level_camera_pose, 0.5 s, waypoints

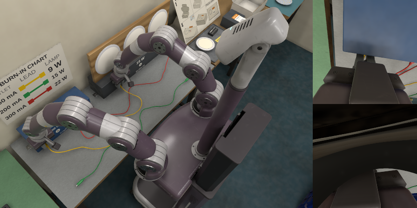R -135 1066 812, -13 98 11, 65 0 76, 12. L -437 1066 459, -13 99 11, 65 1 76, 12. Base. Camera 1118, 5 84 55, 100 -6 0
R466766453487598511565500576012 L391767365487599511565501576012 B500500500

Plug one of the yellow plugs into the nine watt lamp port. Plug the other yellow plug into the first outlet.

R467767453486598512565500576028 L391767365487599512565500576024 B499500500
